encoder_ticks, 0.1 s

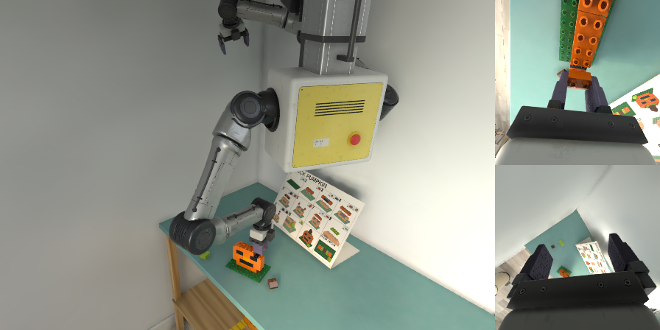R joints 125 -12 -94 55 93 -104 60, 548 118 806, 45 -27 -85, -2 -95 30, 94. L joints -29 35 -51 125 -4 -81 100, 59 154 130, 0 0 -100, 65 -76 0, 31. Torso joints 597. Base. Camera -818 513 947, 85 -29 -44, -31 -95 2
3474,1906,974,2677,3106,867,2726,94,1715,2441,1468,3470,2003,1123,3183,31,597,0,0,2048

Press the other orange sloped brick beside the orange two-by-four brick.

3474,1907,974,2677,3106,867,2726,94,1716,2437,1467,3461,2002,1130,3183,1,597,0,0,2048
